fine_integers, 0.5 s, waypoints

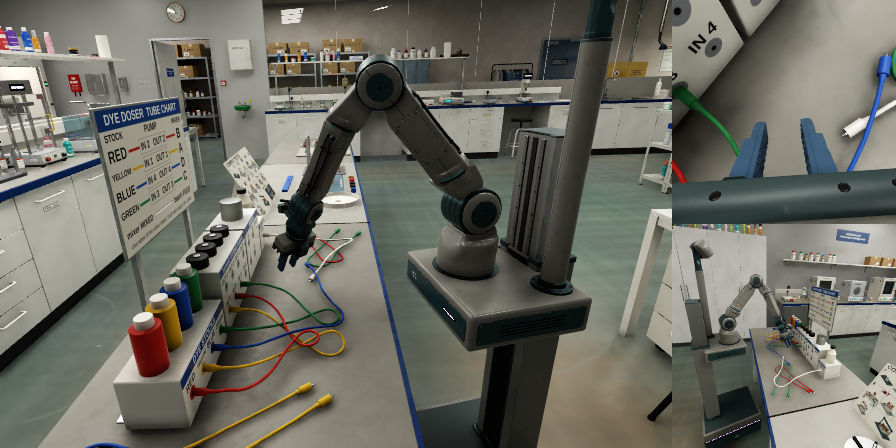R 506 -207 89, 24 -39 -89, -86 -51 -1, 31. Base. Camera 581 835 599, -20 -91 -35, -97 22 -3
50571,-20718,8920,24742,-14119,6137,3069,0,0,0

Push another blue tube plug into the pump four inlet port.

42734,-34323,5333,21360,-18248,4987,3069,-2,0,-5
